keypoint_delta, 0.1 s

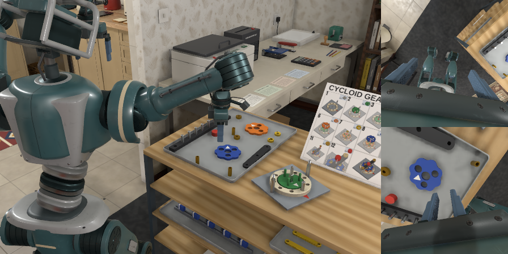R 100 670 1176, 0 100 -1, -6 -1 -100, 26. L -358 409 1310, 0 100 0, 98 0 -19, 110. Base. Camera 780, -1 47 88, 100 1 0

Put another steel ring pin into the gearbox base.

R461503532498500502499500502 L500500500500499500500500500 B500500500
